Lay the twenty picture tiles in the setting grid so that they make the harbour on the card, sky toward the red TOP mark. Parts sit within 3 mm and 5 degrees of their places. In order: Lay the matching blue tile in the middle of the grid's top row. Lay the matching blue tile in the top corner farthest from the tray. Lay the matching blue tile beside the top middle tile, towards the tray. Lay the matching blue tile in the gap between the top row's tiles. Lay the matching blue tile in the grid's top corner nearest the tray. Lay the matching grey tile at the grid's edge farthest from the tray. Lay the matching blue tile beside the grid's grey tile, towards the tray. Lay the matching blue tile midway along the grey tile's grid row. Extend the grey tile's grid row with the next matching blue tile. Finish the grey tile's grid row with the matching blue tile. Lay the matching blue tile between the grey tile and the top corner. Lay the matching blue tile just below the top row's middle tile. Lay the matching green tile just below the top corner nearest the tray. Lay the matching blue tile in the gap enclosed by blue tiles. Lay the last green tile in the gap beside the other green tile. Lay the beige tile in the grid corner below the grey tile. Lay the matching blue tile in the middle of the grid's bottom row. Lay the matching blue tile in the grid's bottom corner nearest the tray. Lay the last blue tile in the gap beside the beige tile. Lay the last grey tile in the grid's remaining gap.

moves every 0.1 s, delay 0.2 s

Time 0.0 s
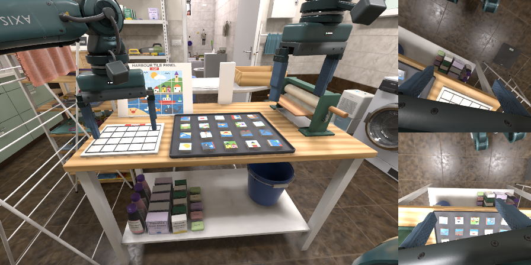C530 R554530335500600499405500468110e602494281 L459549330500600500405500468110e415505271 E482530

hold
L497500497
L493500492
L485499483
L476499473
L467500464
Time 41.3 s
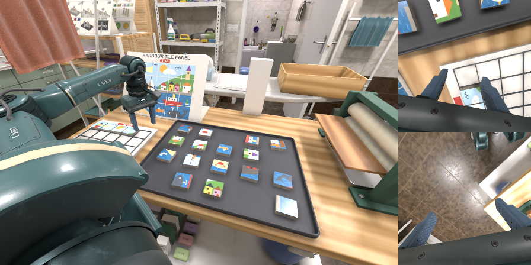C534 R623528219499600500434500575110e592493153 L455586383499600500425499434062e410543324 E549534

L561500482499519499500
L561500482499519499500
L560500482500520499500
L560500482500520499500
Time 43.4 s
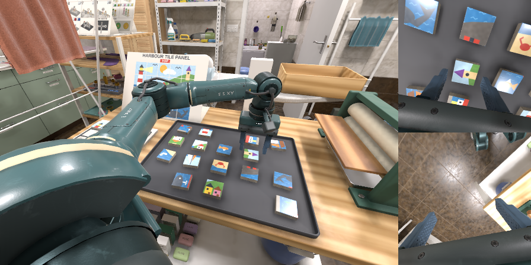C534 R623528219499600500434500575110e592493153 L545592356500600500404500529062e471545349 E549534

L500510500
L500506500
hold
hold
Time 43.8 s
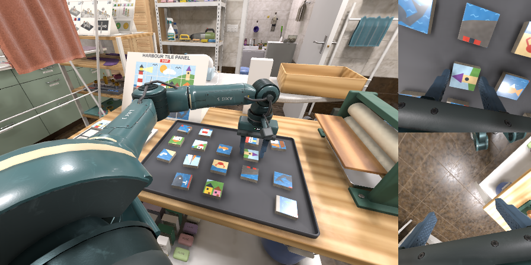C534 R623528219499600500434500575110e592493153 L545597356500600500404500529054e471546349 E549534

L500499500500500500481
hold
hold
L500500500
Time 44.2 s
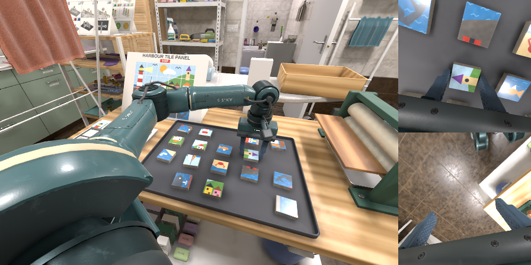C534 R623528219499600500434500575110e592493153 L545598356500600500404500529048e471546349 E549534

hold
hold
L498491501500499500500
L493481502501497500500
L477476506500490500500
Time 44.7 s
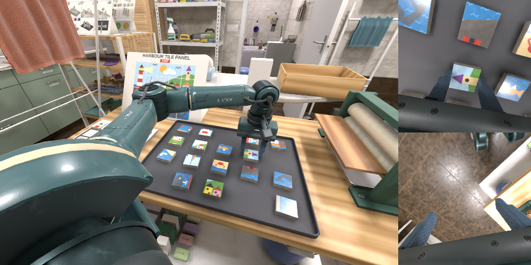C534 R623528219499600500434500575110e592493153 L545597356500600500404500528047e470546349 E549534

L460477511500482500500
L446484516500476500500
L440490518499474501500
L438496518499473501500
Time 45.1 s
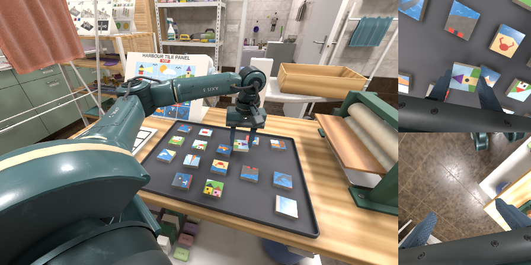C534 R623528219499600500434500575110e592493153 L530587361501600501400501505047e456543348 E549534

L437499518500472500500
L438500518500472500500
L438500519500472501500
L439501518499473501500
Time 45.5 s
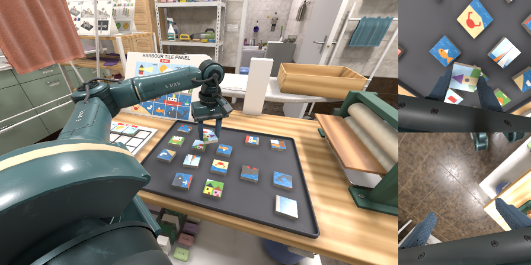C534 R623528219499600500434499575110e592493153 L503586369501600500407501464047e433543341 E549534

L438500518500473500500
L437501519500472500500
L437503519500472500500
L438506519500472500500e475502478
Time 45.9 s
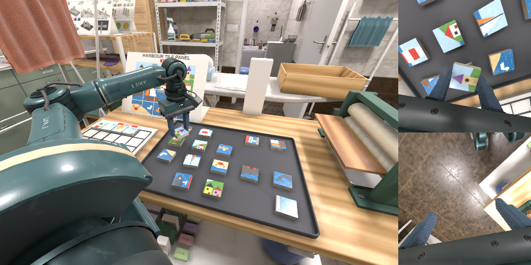C534 R623528219499600500434499575110e592493153 L476587376500600500429500430047e417543331 E549534

L440507518500473501500e480503480
L448507515500477501500e485502485
L461505512500483500500e490500489
L475503508500489500500e494501494
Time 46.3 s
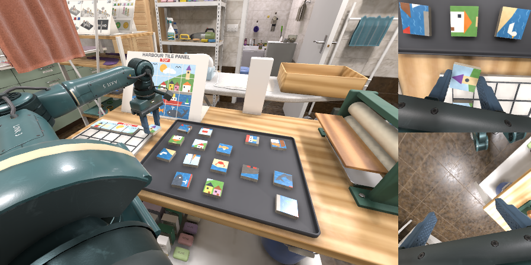C534 R623528219499600500434500575110e592493153 L451589383500600500461500408047e409543322 E549534

L486501504500494500500
L494500502
L498500501500499501500
hold
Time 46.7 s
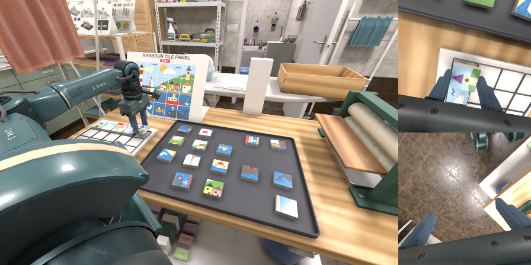C534 R623528219499600500434500575110e592493153 L443590386501600500471500404047e407543320 E549534

hold
L501504500
L501509501
L501511501
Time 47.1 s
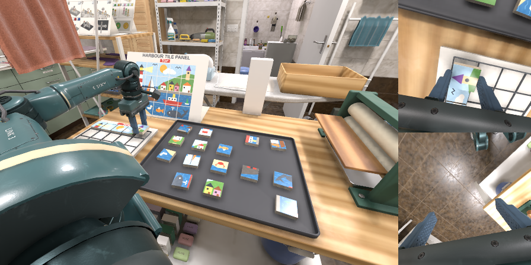C534 R623528219499600500434500575110e592493153 L443591386500600500471500404047e407543321 E549534

L500510500
L500507500
L500504500500500501510
L500502500500500501507
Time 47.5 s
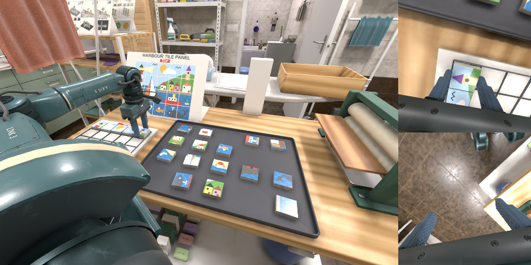C534 R623528219499600500434500575110e592493153 L443595386500600500471500404047e407543321 E549534

L500501500500500500500
hold
L500500500
hold
